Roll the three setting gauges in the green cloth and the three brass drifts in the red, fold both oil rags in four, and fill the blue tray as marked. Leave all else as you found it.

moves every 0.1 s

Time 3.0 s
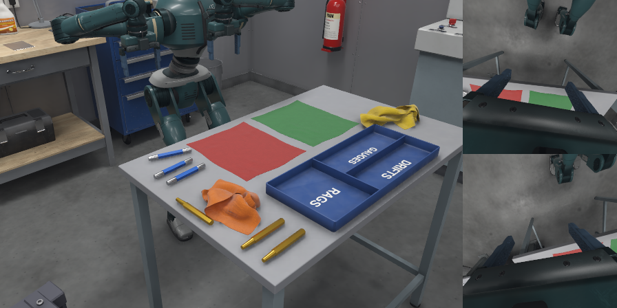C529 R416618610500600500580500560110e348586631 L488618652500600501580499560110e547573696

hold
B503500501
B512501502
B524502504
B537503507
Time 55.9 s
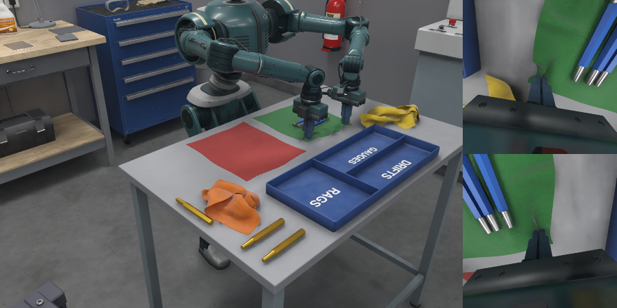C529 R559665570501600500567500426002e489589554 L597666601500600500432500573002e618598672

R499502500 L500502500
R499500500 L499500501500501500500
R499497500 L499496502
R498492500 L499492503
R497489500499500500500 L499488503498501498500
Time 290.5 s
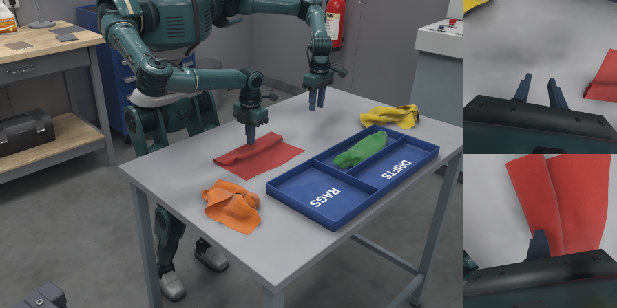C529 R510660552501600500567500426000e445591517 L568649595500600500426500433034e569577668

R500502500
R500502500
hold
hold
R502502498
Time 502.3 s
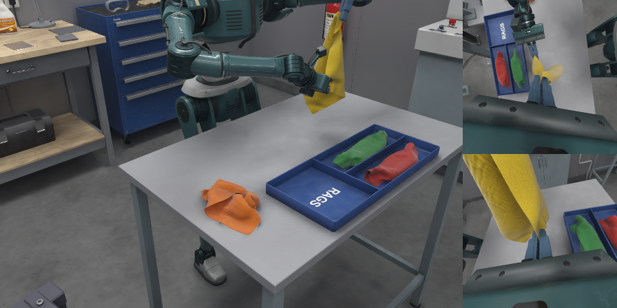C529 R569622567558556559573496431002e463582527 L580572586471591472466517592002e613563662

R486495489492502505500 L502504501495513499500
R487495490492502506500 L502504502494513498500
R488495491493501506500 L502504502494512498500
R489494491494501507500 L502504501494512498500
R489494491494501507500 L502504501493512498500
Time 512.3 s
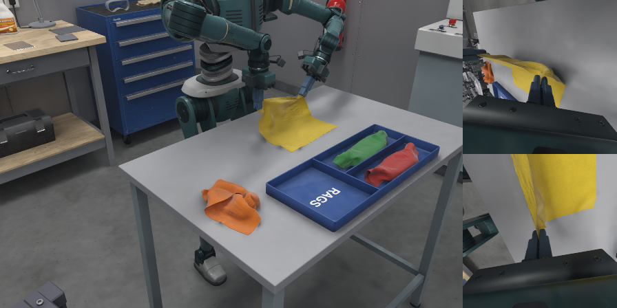C529 R517640576500600500567500426002e468556528 L558645617452576456563564544002e602597713

hold
hold
hold
R501500498501500501500 L502500500
R503500497501500502500 L503500499
R506500495503500503500 L505500496
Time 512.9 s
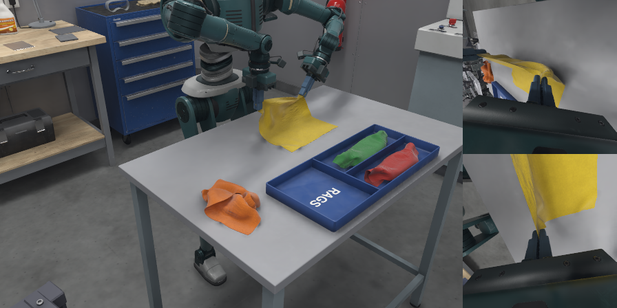C529 R517640576499600501567501426002e468557528 L558645617453576456562564545002e602597713

R507500493504499504500 L507501494501499500500
R509501491505499505500 L508501493501499501500
R510502491506499505500 L509502492502499501500
R511503491507499505500 L510503492502499501500
R511504491507499506500 L509504491501498500500
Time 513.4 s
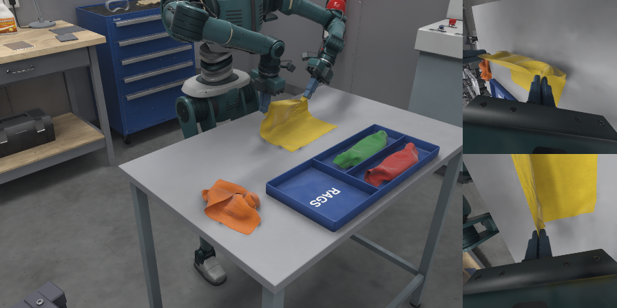C529 R522641572490599510568514428002e470559528 L562646613452576457560564547002e603599710

R510505491506498506500 L509504492501498500500
R510505491506498506500 L509504492501498501500
R510506491506499505500 L509505492
R509507492505500505500 L509506491501499501500
R508508492505500504500 L509508491501499501500
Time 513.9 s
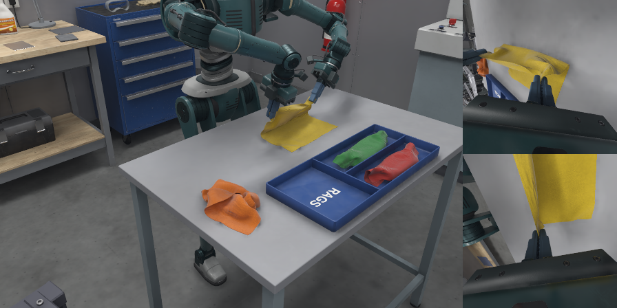C529 R527644567480596520567529431002e475564528 L566648609452576457558565549002e603601707

R508510493505500504500 L509509492500498501500
R508511493505500504500 L509510492500499501500
R507511493504500505500 L509509492500499501500
R507510492504500504500 L509509491500499501500
R508510492504500504500 L508508492500499501500
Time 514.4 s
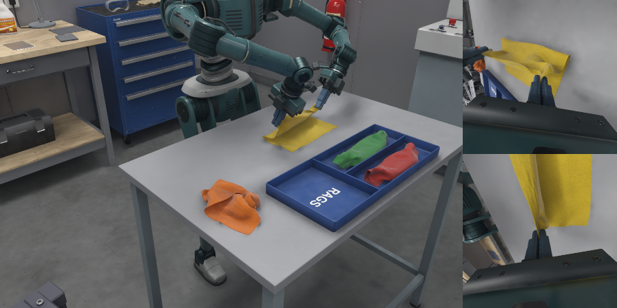C529 R531649564472592528564540434002e480569530 L571653604451575456556566550002e603604703

R508510492504500503500 L508508492500499501500
R508509493503500503500 L508507492500499501500
R507509492503500503500 L508507492500499501500
R507509492503500503500 L508506492500499501500
R507510493503500503500 L508506492500499502500
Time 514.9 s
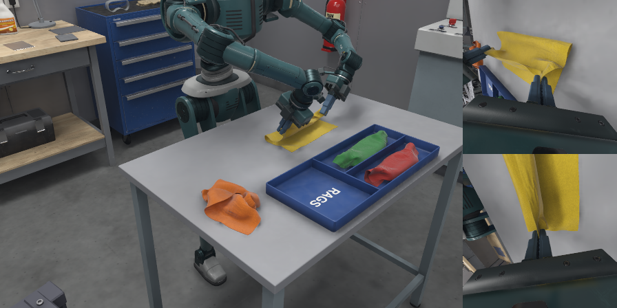C529 R535654560466588534561548437002e486575533 L575657600450574455554567551002e602607699

R507509493503500503500 L508506492500499501500
R507508493503500503500 L507506493500499501500
R507507493503500502500 L506505493
R507507493502500502500 L507505493
R507507494 L507504493
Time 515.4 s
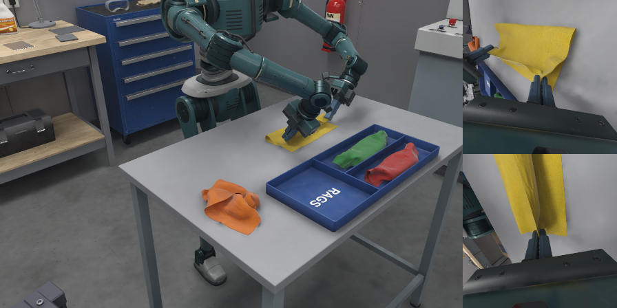C529 R538658556462584538559554440002e492580536 L579660597450573454552568552002e602609696

R506506494501500501500 L506504494
R505505495501500501500 L505503495
R504504495501500501500 L504503495
R504503497501500501500 L503502496
R502502498 L502501498
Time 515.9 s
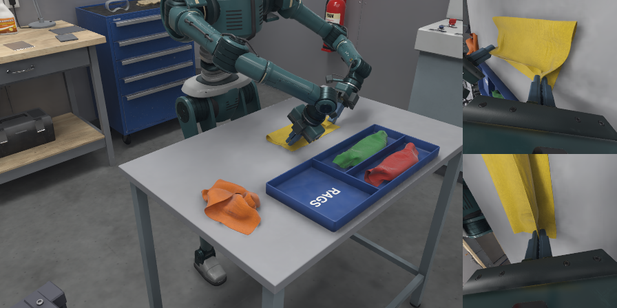C529 R541661554461583540558556441002e496583539 L581662594450573454552568552002e602611693

R501501499 L502500499
hold
hold
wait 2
R500500499 L500501500
L501501500
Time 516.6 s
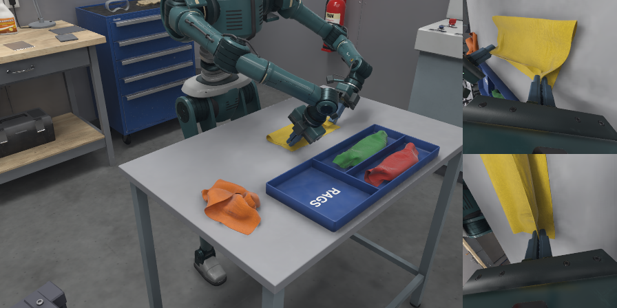C529 R541661553461583540558556441002e496584540 L582662594450573454552568552002e602611692

R500501499 L502501500500499500500
R501501499 L503500500
R501501498501500500500 L503501500
L503501499
L502500499
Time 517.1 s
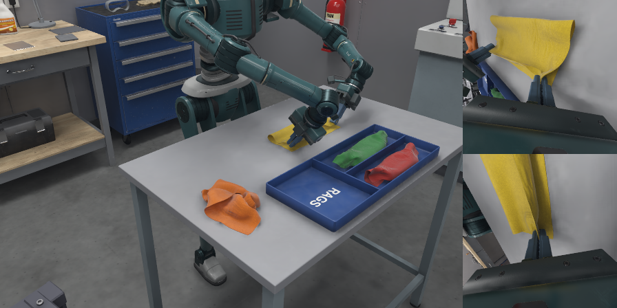C529 R541661553461582541558557441002e496584540 L583662593450573454552568552002e602611692

L502500500
hold
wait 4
R499500499
R499500499500500500510 L500499500500500501510
R500499499500500500507 L501498500500500501507
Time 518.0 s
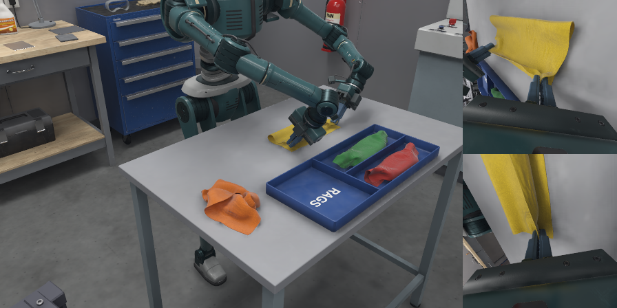C529 R541661552461582541558557441003e496584540 L584662593450573454551568552008e602611692

R501498499499500500512 L501498500500500500507
R501498499 L502498499
R502499497499499499500 L503498500
R505499495498499498500 L506498502501500499500
R508499492497500497500 L510499504502500498500
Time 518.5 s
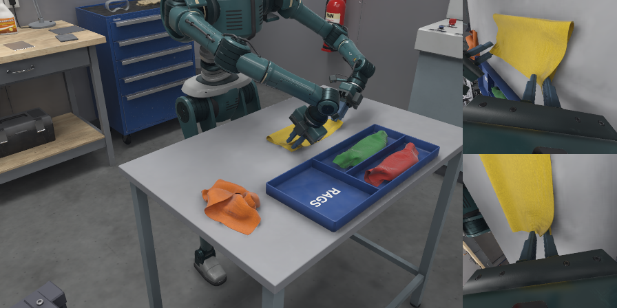C529 R542660551461584539559555441015e497583540 L585661594450574454552568552015e602610692

R511499490497501497500 L513499506
R511499489497500497500 L514499508501500499500
R509499491497500497500 L514499508501500498500
R506498493496500496500 L512498508504498498500
R503498496495500495500e495488494 L511497508507494497500
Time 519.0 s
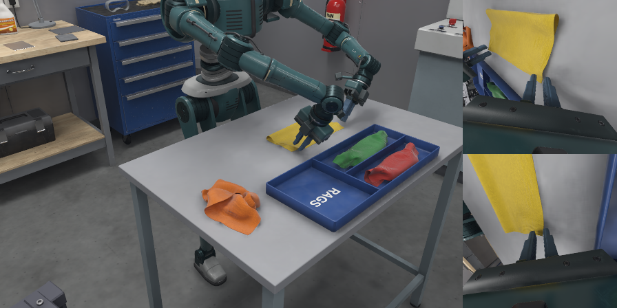C529 R547660546466588534561548437015e498582541 L592661598453577457553564555015e604607694

R502496498494500494500e491485491 L509496508510491497503
R501494499494500494500 L508494508511489497500
R500493499494500494503 L508492508511489497500
R500491499493500494500 L508489508511489496500
R500489500493500494500 L507487508511489496500
